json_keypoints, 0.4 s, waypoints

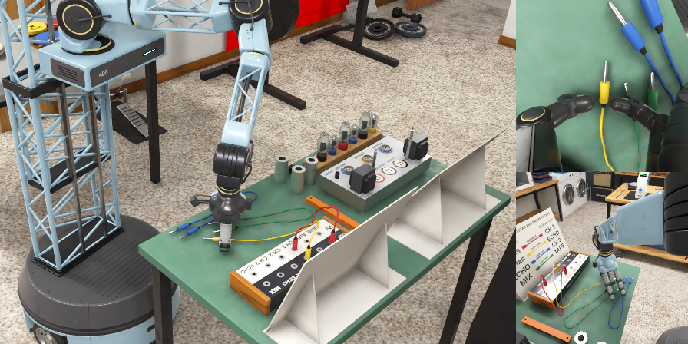R 680 -133 8, -7 2 -100, -56 83 6, 23, tips 0 -24 158, 30 122 159, 0 22 160, -30 125 157. Base. Camera 1485 -1294 1184, -43 71 -55, 83 55 5
{"arm": {"points": [688.8, -135.9, 128.0, 692.2, -150.9, 7.1, 668.3, -115.7, 9.5], "thumb": [0.0, -23.9, 157.7], "index": [30.3, 122.1, 159.4], "middle": [0.0, 21.9, 159.7], "ring": [-30.3, 124.6, 156.6]}, "base": [0.0, 0.0, 0.000]}

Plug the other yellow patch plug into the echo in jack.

{"arm": {"points": [693.1, -142.6, 118.4, 694.2, -154.1, -2.2, 675.2, -126.1, -0.3], "thumb": [0.0, -19.0, 157.7], "index": [30.3, 125.6, 155.9], "middle": [0.0, 18.2, 159.6], "ring": [-30.3, 124.7, 156.5]}}
